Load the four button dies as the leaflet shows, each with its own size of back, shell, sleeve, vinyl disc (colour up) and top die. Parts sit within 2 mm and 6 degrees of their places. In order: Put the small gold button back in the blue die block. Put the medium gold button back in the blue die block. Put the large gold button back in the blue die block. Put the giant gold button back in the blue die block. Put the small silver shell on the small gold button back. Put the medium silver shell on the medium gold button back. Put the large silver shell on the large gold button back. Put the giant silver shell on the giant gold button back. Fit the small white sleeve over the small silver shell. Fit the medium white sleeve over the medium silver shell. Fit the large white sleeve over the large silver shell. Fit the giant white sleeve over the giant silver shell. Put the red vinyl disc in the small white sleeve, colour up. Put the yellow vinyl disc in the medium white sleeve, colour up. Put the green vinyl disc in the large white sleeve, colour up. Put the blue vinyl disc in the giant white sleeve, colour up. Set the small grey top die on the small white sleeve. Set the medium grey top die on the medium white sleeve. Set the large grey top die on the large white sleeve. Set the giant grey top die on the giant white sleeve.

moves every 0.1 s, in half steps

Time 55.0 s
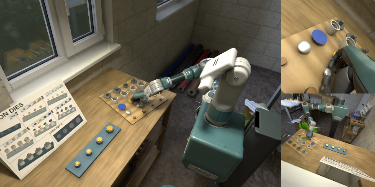C540 R507713472501600500412500547008t517530606i518563608m506544575r490540566l479539560e606640479

Rt500501500
R500500498t500502500i500498500
R500500498t500500499i500499499m500500499
Rt501502498i501497498m500500497r500500498l500500498
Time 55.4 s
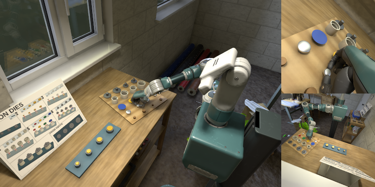C540 R507713472500600500412500547007t517531606i518561608m506544574r490540566l479539560e606640479

Rt501504497i501495497r500500497l501500497
Rt501505498m500500497r500500497
Rt500506498i501493498m500500497r500500497l501501497
Rt500505498m500500497r500500497
